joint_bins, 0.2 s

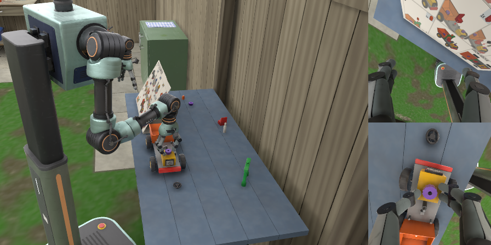R joints -15 4 117 4 -103 -164, 333 -252 919, -1 -1 -100, -97 24 0, 34, tips 0 -26 145, 12 25 147, -12 25 147. L joints 20 16 88 15 -108 89, 515 335 990, 0 0 -100, 0 -100 0, 126, tips 0 75 145, 12 -74 147, -12 -74 147. Torso joints 883. Base. Camera -454 -1174 1778, 59 62 -51, 74 -67 4

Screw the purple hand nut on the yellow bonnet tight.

128 128 128 128 128 127 70 128 128 128 128 128 128 128 128 128 128 128 128 128 128 128 255 128 128 128 128 128 128 128 128 128 128 128 128 128
